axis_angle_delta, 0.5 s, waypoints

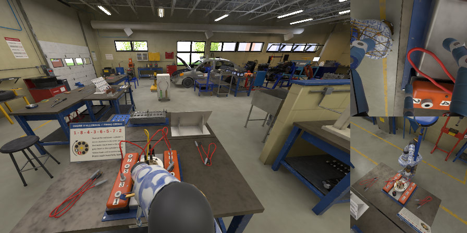R 294 382 97, 0 0 -100, 100 -4 0, 125, tips 0 -70 147, 62 35 147, -61 36 147. Base. Camera 29 174 752, 86 22 -46, 25 -97 0

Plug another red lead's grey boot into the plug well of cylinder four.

position: 0.2 -0.1 -0.8; rotation: -0.03 -0.01 1.00 1.1; gripper: 9.0; thumb: 0.0 1.3 0.0; index: -1.8 -1.1 -0.1; middle: 1.8 -1.1 -0.1
base: 0.0 0.0 0.0
